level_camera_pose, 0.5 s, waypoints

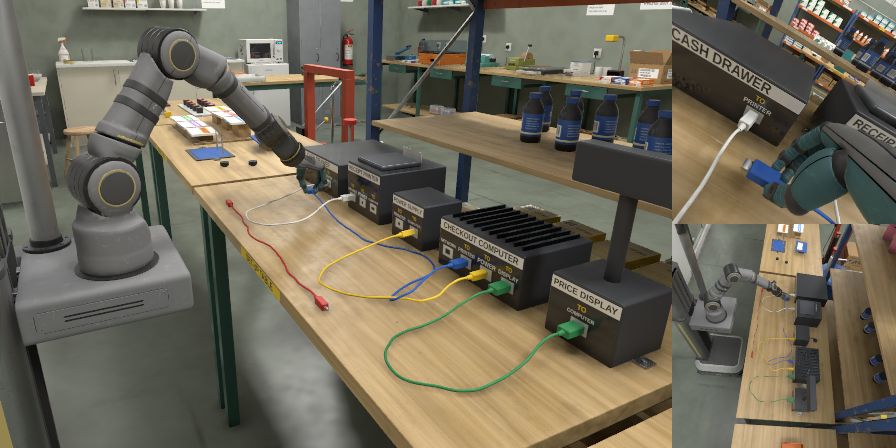R -67 396 1322, -6 96 29, 93 -5 35, 11, tips 13 27 104, 18 52 105, 4 49 104. Base. Camera 444, 0 35 94, 100 0 0
R483599580494596529593495535011t500500500i500500500m500500500 B500500500

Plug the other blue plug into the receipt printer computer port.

R488592566510596528598495482000t503518494i499486495m500495498
